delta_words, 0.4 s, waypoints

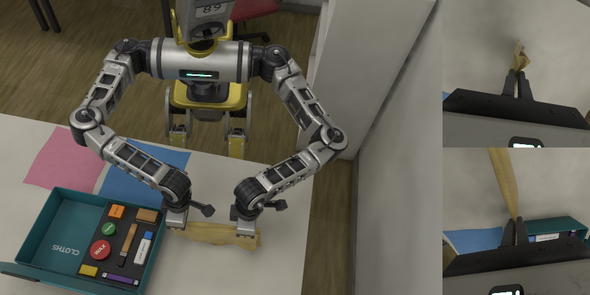R -114 999 435, -1 100 -1, -12 -2 -99, 5. L 64 999 413, 0 100 -2, -13 -2 -99, 8. Base. Camera 1132, 0 82 57, 100 0 0

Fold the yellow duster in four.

R right 3 down 20 away 23 tipaway 1 close 1 L right 3 down 20 away 24 tipaway 1 close 1 B500500500
